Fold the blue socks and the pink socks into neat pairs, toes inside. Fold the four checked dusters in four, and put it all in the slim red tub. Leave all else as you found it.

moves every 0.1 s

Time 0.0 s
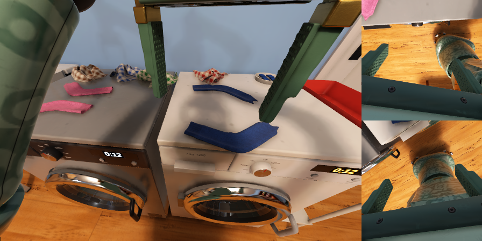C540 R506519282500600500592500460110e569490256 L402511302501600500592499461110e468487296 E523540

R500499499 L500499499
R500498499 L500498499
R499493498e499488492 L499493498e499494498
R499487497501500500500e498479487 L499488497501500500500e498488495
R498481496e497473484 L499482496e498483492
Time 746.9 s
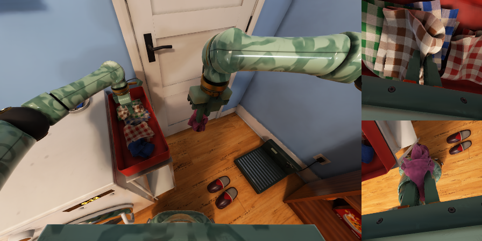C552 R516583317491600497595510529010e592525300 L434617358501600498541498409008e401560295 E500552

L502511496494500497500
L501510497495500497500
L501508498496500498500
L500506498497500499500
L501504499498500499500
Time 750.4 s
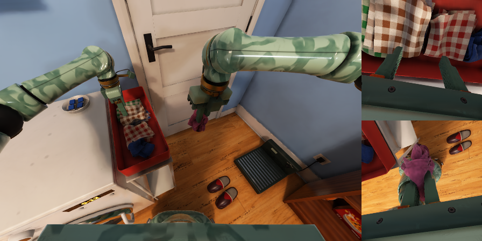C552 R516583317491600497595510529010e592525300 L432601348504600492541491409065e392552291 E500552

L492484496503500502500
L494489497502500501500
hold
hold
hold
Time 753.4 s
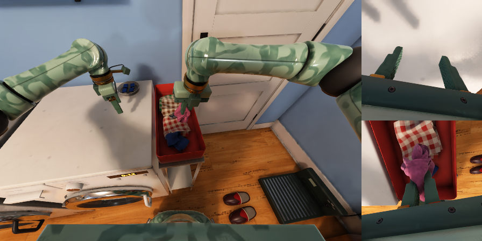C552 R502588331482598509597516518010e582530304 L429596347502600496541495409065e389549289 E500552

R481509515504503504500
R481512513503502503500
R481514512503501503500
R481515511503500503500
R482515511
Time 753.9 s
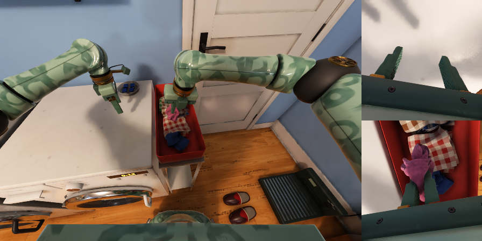C552 R492595338478596514596520517010e574537306 L429596347502600496541495409065e389549289 E500552

R484518509502500502500
R486520507502500502500
R490520504
R493517502
R496513501
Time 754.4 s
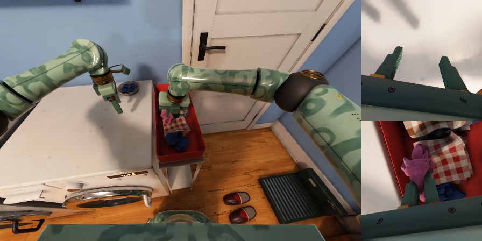C552 R486605341476596516596521518010e567544307 L429596347502600496541495409065e389549289 E500552

R498509500
R499504500
hold
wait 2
R500502500
R500506500500500501500
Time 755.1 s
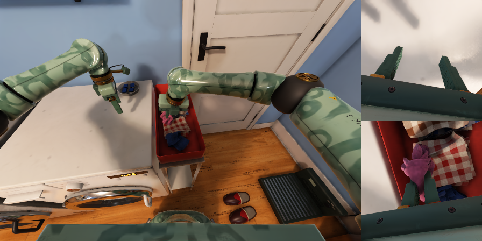C551 R485607341476596516596521518010e566546307 L429596347502600496541495409065e389549289 E500552

R500511501
R500513501500500501500
R500512501500500502500
R501511501
R504511501
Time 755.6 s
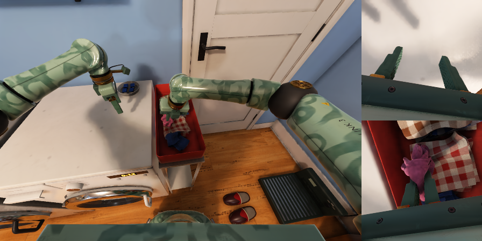C552 R485614342474595516596523518010e566550306 L429596347502600496541495409065e389549289 E500552

R507510501
R508510500
R509509500
R509508501500501497500
R509507501500501495500
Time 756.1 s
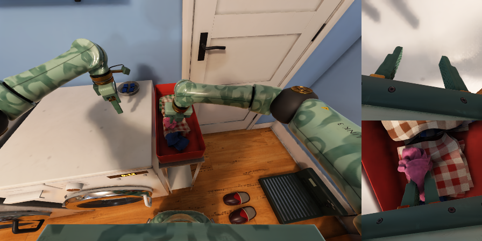C552 R490619342475596516596522518010e569553305 L429596347502600496541495409065e388549289 E500552

R508506501501501495500
R507505501501501496500
R505504500501501497500
R504502500
R502501500500500499500
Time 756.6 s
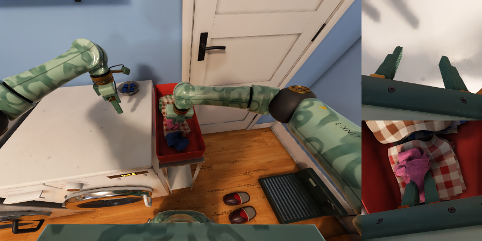C552 R493622343482597518597515517010e568553306 L429596347502600496541495409065e389549289 E500552

hold
hold
R500499499
hold
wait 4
R501501500501501495500
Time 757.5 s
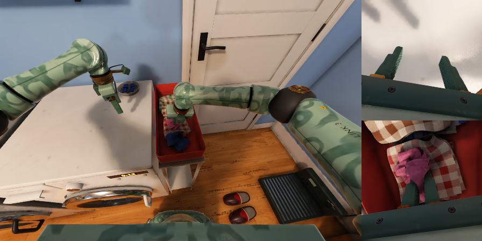C552 R493622343482597517597515517010e568553306 L429596347502600496541495409065e389549289 E500552

R502503500501502490500
R501504499502503488500
R501504499502503489500
R502502500501502493500
R501500500
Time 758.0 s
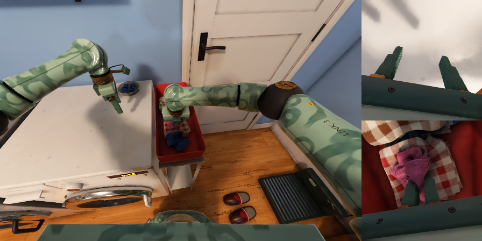C552 R494623343500598520599498513010e560551307 L429596347502600496541495409065e389549289 E500552

R500500499500500499500
hold
hold
hold
R503499500500500499510
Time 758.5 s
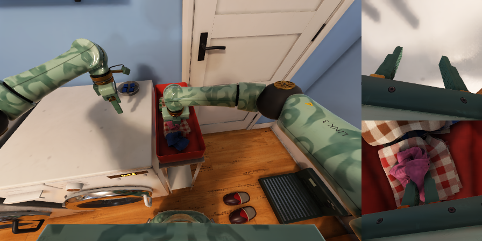C552 R494624343500598520599497513010e559550307 L429596347502600496541495409065e389549289 E500552

R504499500500501498516
R505499500500501497500
R505499500501500497509
R505499500501500498500
R505499500500501498509
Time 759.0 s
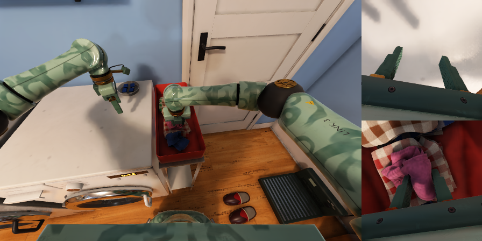C552 R496623343505598521599493512044e559550307 L429596347502600496541495409065e389549289 E500552

R505499500500501498500
R505499501500500498510
R506498501500500498500
R506498500500500498509
R506499500
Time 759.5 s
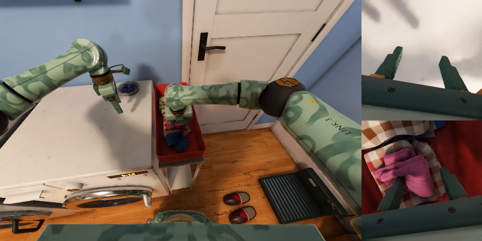C552 R499623344508598521599489512063e560549307 L429596347502600496541495409065e389549289 E500552

R505499500501500499500
R503499500
hold
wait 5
R500497499
R500495499
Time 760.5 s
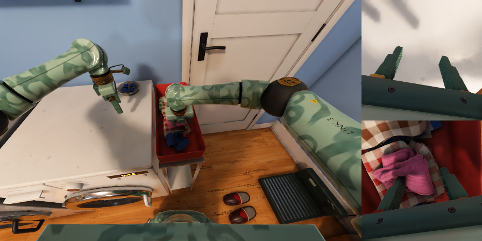C552 R500622344509597521599488512063e560548307 L429596347502600496541495409065e389549289 E500552

R500493500
R500492500
R500491499
R500490499
R500490499
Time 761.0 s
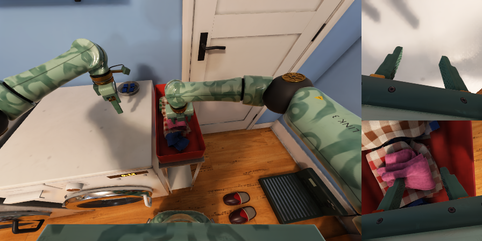C552 R500618344509597521599489512063e561545307 L429596347502600496541495409065e389549289 E500552

R500491499
R500490499
R499488498
R499484498500500501500
R499481497499500503500
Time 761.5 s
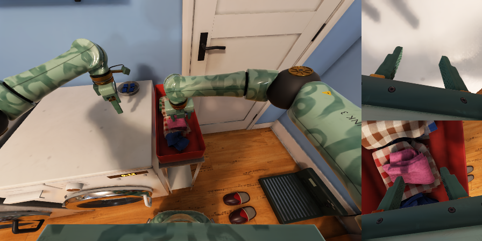C552 R500612343508597521599489512063e562542308 L429596347502600496541495409065e389549289 E500552

R499480496499499503500
R499480497500499503500
R499483497
R499485498500500502500
R499489498
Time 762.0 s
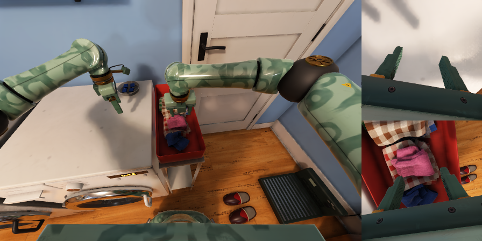C552 R499603342503598521599494513063e565536308 L429596347502600496541495409065e389549289 E500552

R499492498499500501500
hold
hold
hold
R502495495499500501508
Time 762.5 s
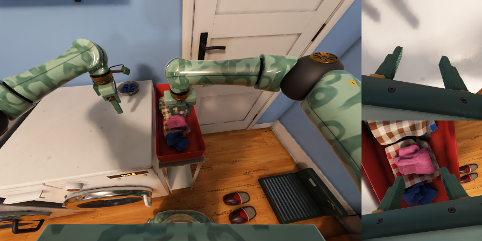C552 R499601342502598520599495513063e566535308 L429596347502600496541495409065e389549289 E500552

R503490489497499501523
R503485483494499502500
R504483479493500502512
R506484477492500501500
R506488475492500500509
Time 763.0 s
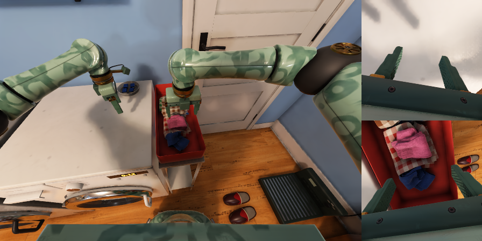C552 R501594333499599510599499514098e570531307 L429596347502600496541495409065e389549289 E500552

R506491477493500500500
R505494479494500499503
R504496485495500499500
R503497490496500499500
R502499494
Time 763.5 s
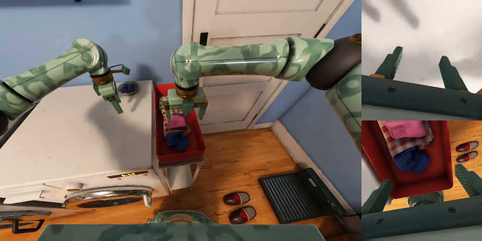C552 R503591324500600501599500514110e573527306 L429596347502600496541495409065e389549289 E500552

hold
hold
hold
R506496496 L498496495500500500504
R514492492 L496492489500500500512
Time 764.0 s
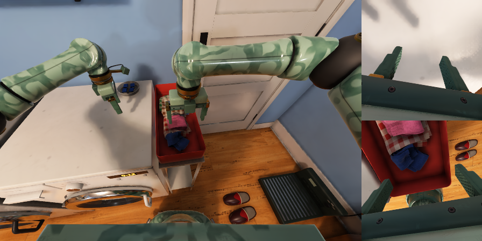C552 R505590322500600500599500514110e574527306 L429595345502600495542495409077e388549288 E500552

R522488488 L494487483
R527486486 L493485479500500500508
R529485485 L492484478
R529485484 L492484478500500500507
R530486485 L491484477500498500500
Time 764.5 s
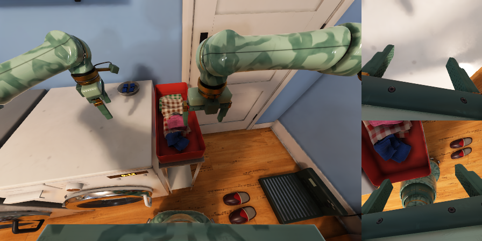C552 R519583315500600500599500514110e588521300 L425587335502600496542496409092e380544282 E500552

R530487485 L491484475500496500506
R532490486 L491485473500493501500
R533492486e532501481 L491485471500490501506
R533493487 L490486470501489501500
R532493487 L490486471501489501504
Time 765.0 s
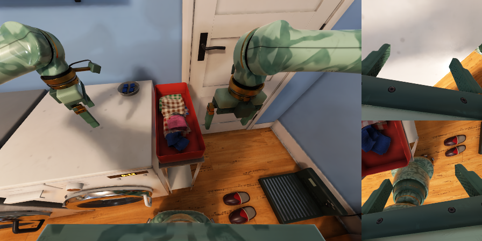C552 R536578308500600500599500513110e605520291 L420580320501600499555499417108e371539270 E500552

R529494488 L491488474501490501500
R525495491 L493489478500491501500
R518496494 L495492484500494501500
R512497495 L496495490500496500500
R506498497 L498497495500498500500
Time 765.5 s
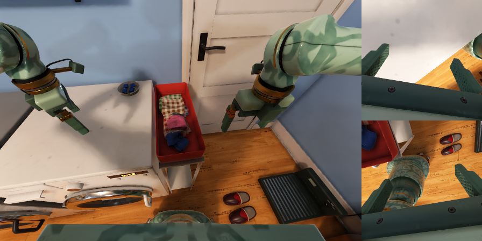C551 R546576304500600500599500513110e615520282 L417576311500600500565500424108e366536262 E500552

hold
hold
R500500500
R500500500501499500500
hold
